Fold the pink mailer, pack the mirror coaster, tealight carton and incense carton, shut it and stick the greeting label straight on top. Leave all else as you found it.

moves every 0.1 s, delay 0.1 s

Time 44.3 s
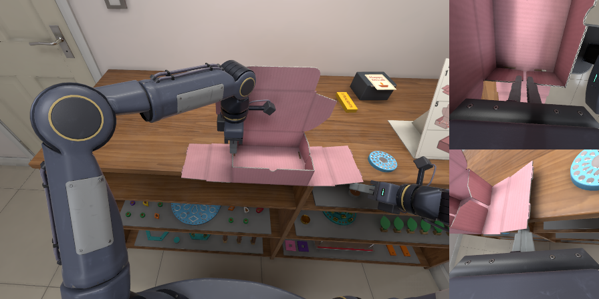C548 R595635339460565565589545510000e592540257 L508622362501600502494502400010e448551312

R492465508495497505500
R491470512492495508540
R487475515490493510500
R483480517490493511540
R479486519488492514533
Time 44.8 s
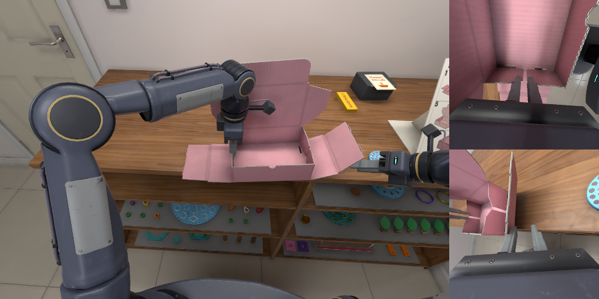C548 R591618345447567552582557510034e588538255 L508622362501600503494503400013e448551312

R475491521486490516538
R474495522484490516500
R471499521483490515521e522525541
R470502519485490514500
R471504518487492513500
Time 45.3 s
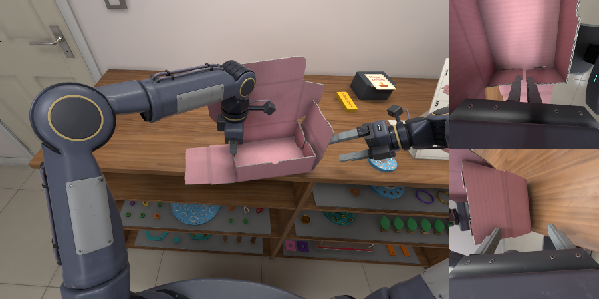C548 R578615356422559522561579504091e599548272 L508622362501600502494502400011e448551312

R470503513490494510500
R470501507494497506491
R470502505498500498500
R472506504500502490476 L498512497
R477510503501505480500 L497508497
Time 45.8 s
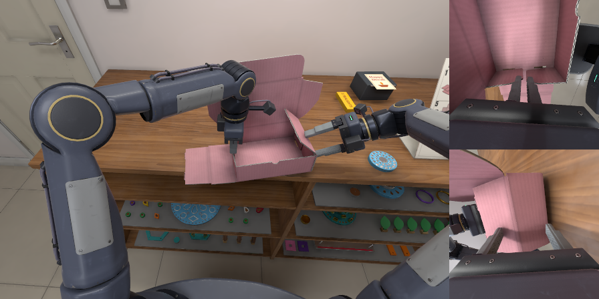C548 R563617361416554509554584497077e601555285 L508622362501600502494502400011e447551312

R484512502503506472500 L496502497
R490510501504506470500 L496498498
R495510501504505469487 L497496498
R499510501506504468500
R501509500508504469490 L500498499
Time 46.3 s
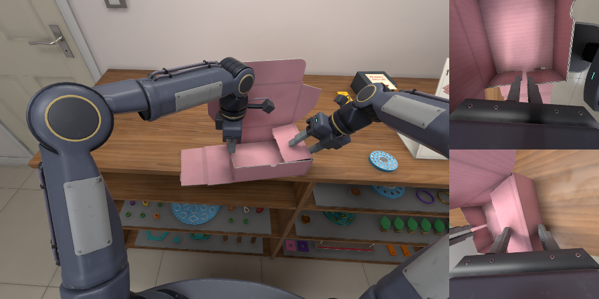C548 R557623362456588519589546494055e588544278 L507621361500600500493500400013e447551311

R503509500508503470488 L500499499500500500500
R503509501510503471490
R508514503518503478479
R511516503525502487465
R510512499517501495500
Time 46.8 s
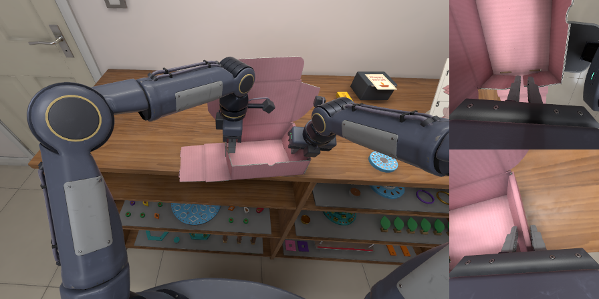C548 R560627364501589545600502493023e578538273 L507620361500600500493500400013e448551311

R510512496
R512510496498501498500
R512508496
R509507497
hold
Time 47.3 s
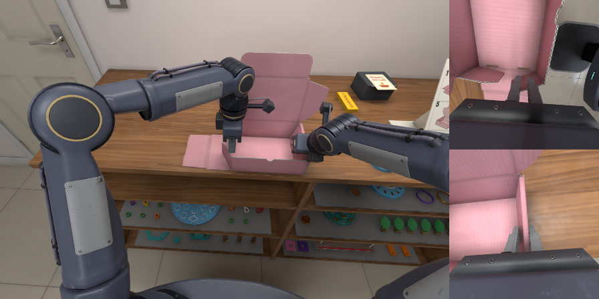C548 R562627364501584555600503493018e579536268 L507621361500600500493500400013e448551312

hold
hold
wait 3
L501499498
hold
hold
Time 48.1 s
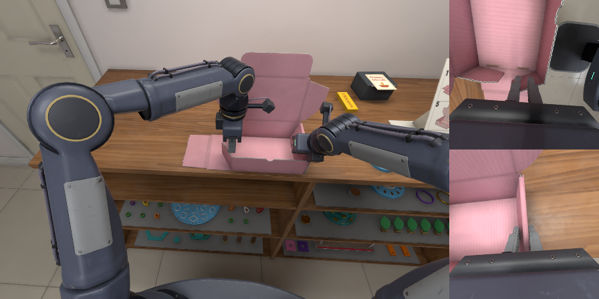C548 R562627364501584555600503493017e579537268 L508620361500600500493500400013e448551311

hold
L500500500
R507505497
hold
R505504498
hold
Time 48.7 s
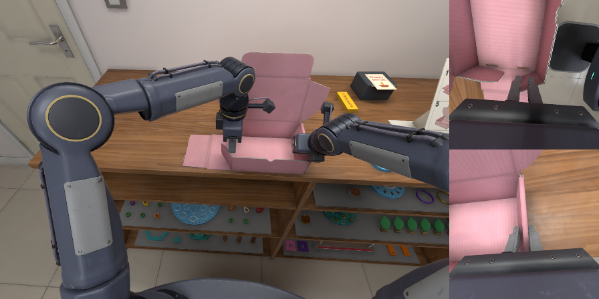C548 R562627364501584554600503493016e579537268 L508620361500600500493500400013e448551311

hold
hold
hold
R504504498
hold
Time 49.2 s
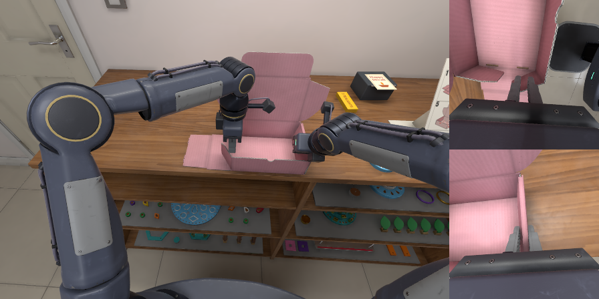C548 R563627364501584554600503493015e579537268 L507620361500600500493500400013e448551311

hold
hold
hold
L515502505
L530506511
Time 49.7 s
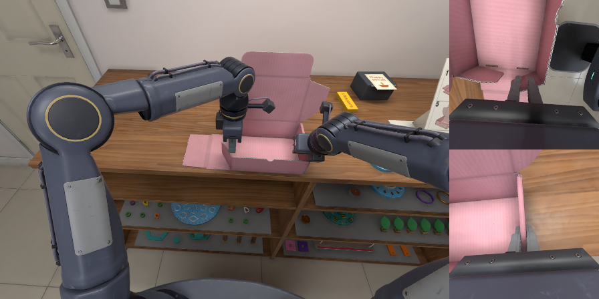C548 R563627364504584554600500493009e578536268 L508620361500600500494500400013e448551311

L539516515
L540525517
L528529512
R502503498499500500517 L514528505
L504522501
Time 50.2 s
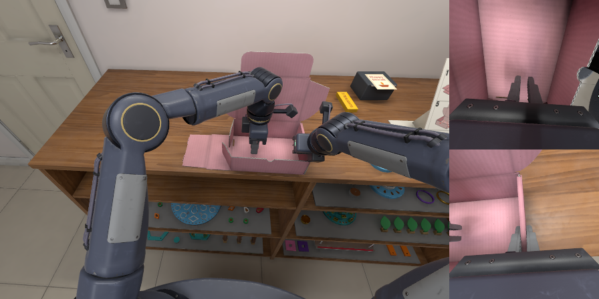C548 R563627364503584554600500493008e578536268 L526632368500600500493500400013e464561321

R501504499499500500518 L500514500
R496506502 L499506499
R492507507499500500500
R494505515
R499505520500500500496
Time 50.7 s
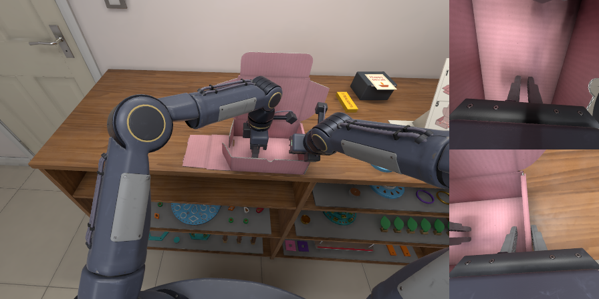C548 R561629366504585553600500493027e577537271 L527636369500600500493500400013e465563322

R500504520
R500503516500500500488 L500505499
R501500509
R503498503501500500474
R501496500 L500505498500501500500
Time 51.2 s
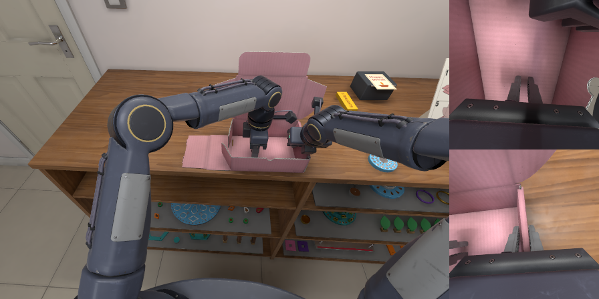C548 R562631374503585553600501493014e576539279 L526636369500600500494500400013e465563322

R500495500
R501493500500501499500
R501492500
R501493500
R501493499
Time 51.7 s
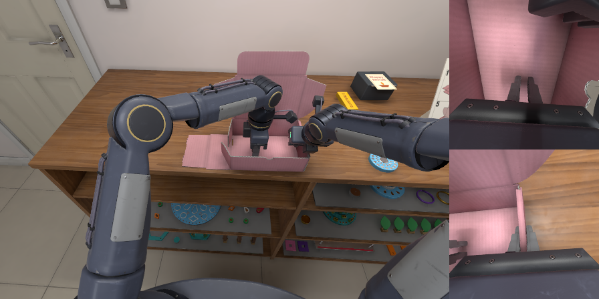C548 R563630374504585553600499494009e576539278 L527636369500600501493501400013e465563322

hold
hold
hold
R499504499500499502508
R499513499500497502500
R499515499
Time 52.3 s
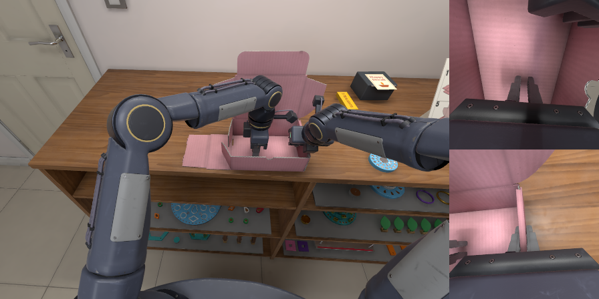C548 R563631374503585553600499495009e577539279 L527636369501600501493501400013e465563322

R499518498499499500508
R499518498499499500500
R499517498
R499517499
hold
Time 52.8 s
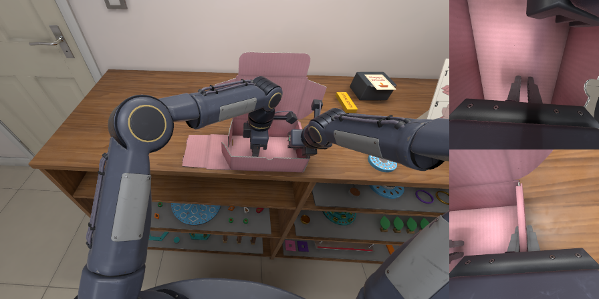C548 R563634375502585552600500496010e577540281 L527636369500600501493501400012e465563323

hold
hold
hold
hold
R499513500503499500490 L495479499499499500487
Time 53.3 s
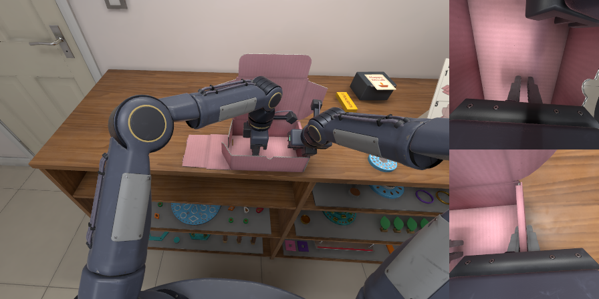C548 R563634375503586551600499496010e577540282 L527636369500600501493501400012e465563323

R499509500 L490454499499496500500
R499506500 L483443496498489496500
R499503500 L476452491495482492500
R499502500 L470463488492474488500
R499502499 L470477485490468486500e453484482
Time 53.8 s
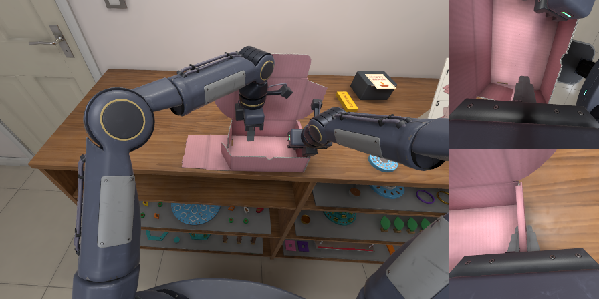C548 R562633374502586551600500497009e577540280 L520615367507600497509497400000e457555316

R499502497502500500500 L470486481490465484500
R499503493 L470493478490465484500
R499503486 L471503473490464484500
R500503481502499500500 L472513470490465484500
R500503479 L472519469490465484500
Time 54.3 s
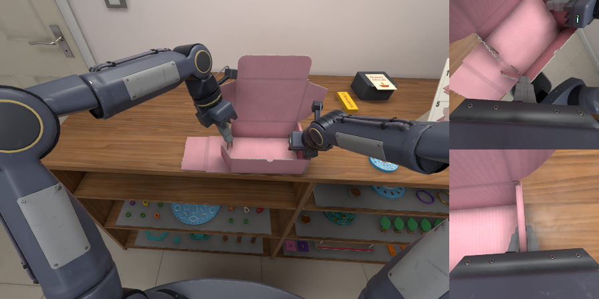C548 R562633372502585552600500497009e577539278 L504610356539592495563469429000e432545299

R500503480 L475523472490466484500
R500503485 L486536481492474488500
R500503490 L498545491495483493500
R501503495 L502531497497492497500
L501510498500498499500
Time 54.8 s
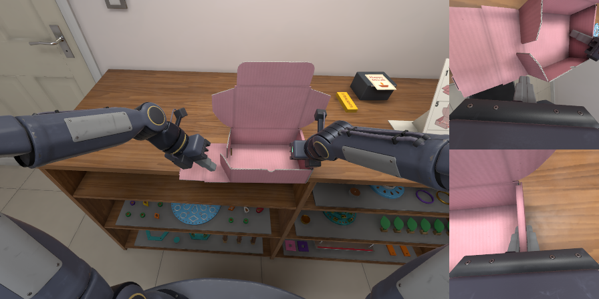C548 R562633364501585553600500498009e578537272 L494627345560580509579444475000e422541283

hold
hold
L509498511498500503500
L518497521496500505500
L526499519495501508500
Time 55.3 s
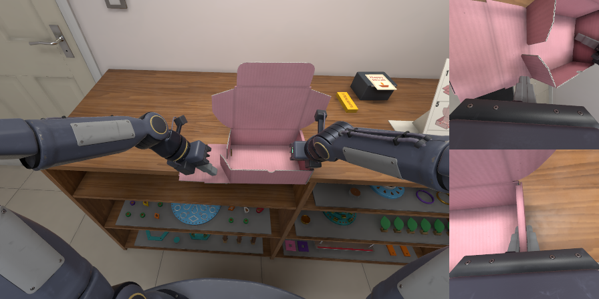C548 R562633364501585553600500498009e578537272 L496629347559580509580444478000e423542286

R501503498 L529500510495501509500
R501503498 L531502503494502510500
L529506496494502511500
L524508489495501511500
L519508485496501509500
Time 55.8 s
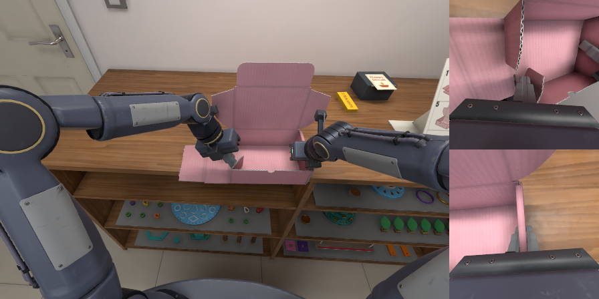C548 R562633363501585552600500498009e578537271 L511630352544590498588456481000e437545301

L513507486498501507500
L507504490499500504500
L503502494
L500499499
L492495508502500496500
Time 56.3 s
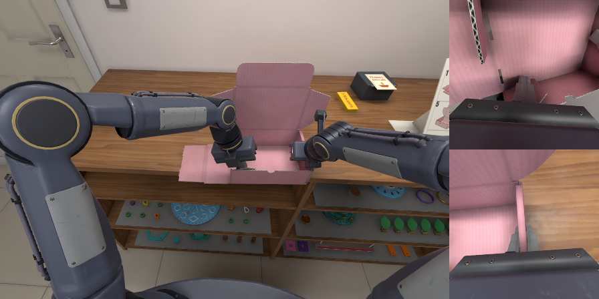C548 R561633363501585553600500498009e578537271 L517633346534594494592466482000e444545303

L483490516503499491500
L476489515505499489500
L473491509506499489500
R501503498501500500500 L468494500506498489500
L462496494506498490500
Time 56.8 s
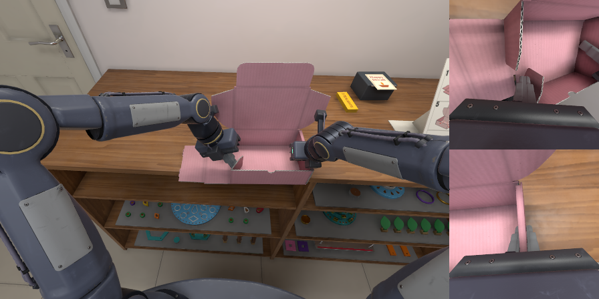C548 R562633363501585553600500499009e578537271 L508629352547588500586454480000e433544299

L457491492504497492500
L454486492502496493500
L452493490500495492500
L448502488499494490500
L447506488500494489500
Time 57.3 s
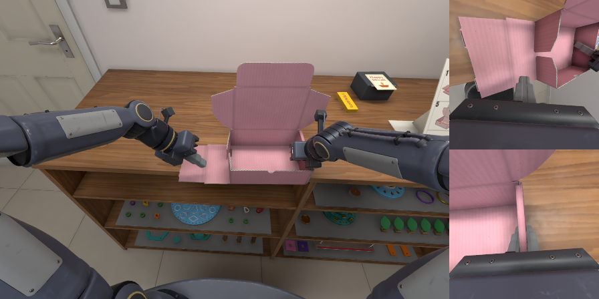C548 R562633363501585553600500499009e578537272 L484625349561579510579441483000e420541280

L450509489500494490500
L466522492500495492500
L484532495500497495500
L494524498
L499508499500500500500
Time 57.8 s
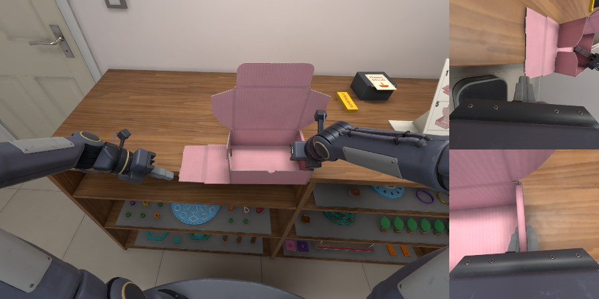C548 R562633363501585552600500499009e578537272 L463635344572567516569428491000e414543277

hold
hold
L510508500
L518516501500499500500
L518515502
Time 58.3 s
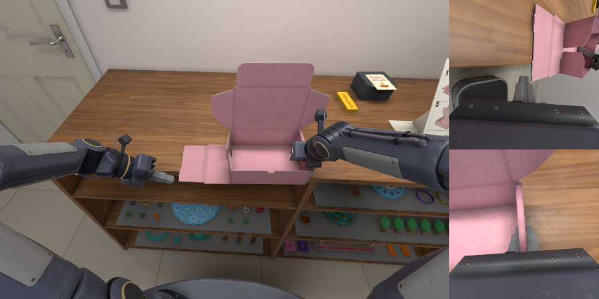C548 R562633364501585553600500499009e578537272 L464639344572567517569428491000e413544279

L514507501
L509487501
L506467501
L508459500
L512460502500500500519
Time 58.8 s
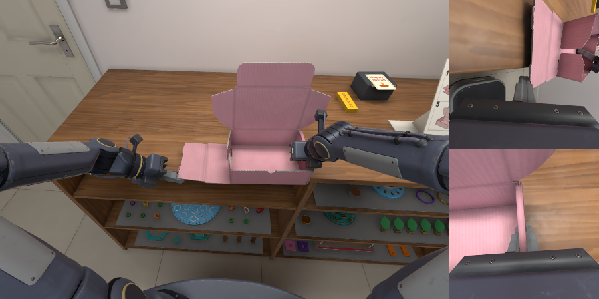C548 R562633363501585552600500498009e578537271 L470636345572567517569428492000e414544279

L514465506499501499500
L515471511498501499539
L517477514498501497500
L520483516498501495540
L521490516498502494540
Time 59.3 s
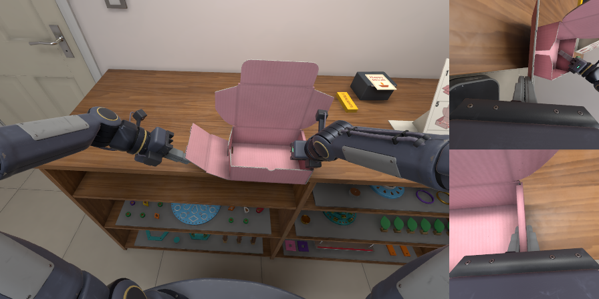C548 R562633364502585552600500496009e578537272 L478618350574566515568427492007e418540275

L523493517498502493540
L526497517497502492540
L528500516497502493540
L527502514497502494527
L526503512496501494512
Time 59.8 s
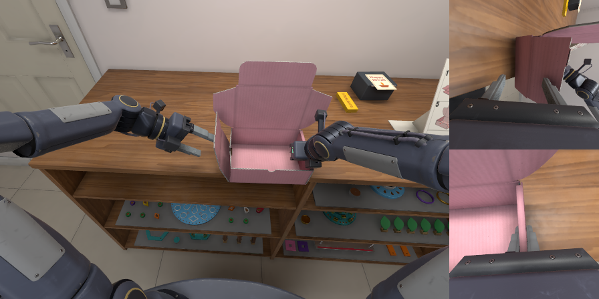C548 R562633363501585552600500498009e578537271 L491616359582557508558418494079e417546290

L527501508496502495500
L528499504496502496490
L528500501498500501500
L526503501500498509486
L521508500503495519500
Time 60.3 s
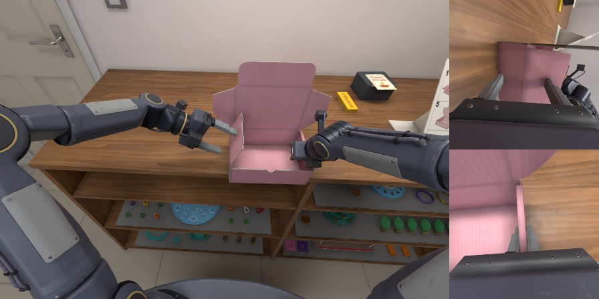C548 R562633363501586552600500498009e578537271 L506617363585552501552415498082e420551301

L514512500505494527500
L508511501507494530500
L505510502508495531487
R500503499 L502511501508495531500
L502509501509496530486
